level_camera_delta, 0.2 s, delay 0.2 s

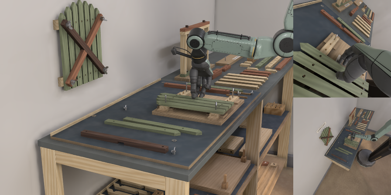R 205 511 1683, -13 97 -22, 47 26 85, 36, tips 19 29 148, 31 84 150, 8 84 150, -13 49 77. Base. Camera 580, -1 29 96, 100 2 0

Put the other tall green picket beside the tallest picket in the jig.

R499485500500500500501t500499500i500500500m500500500r500499503
